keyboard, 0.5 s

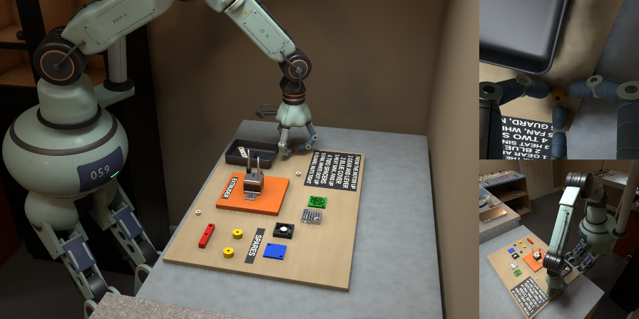R 128 701 1276, 0 100 -1, 54 1 84, 28, tips 0 -22 133, 19 11 132, -19 11 133. Base. Camera 717, -1 49 87, 100 3 0

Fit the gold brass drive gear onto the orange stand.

> f2 x10 thumb 0 5 0 index -4 -2 0 middle 4 -3 0
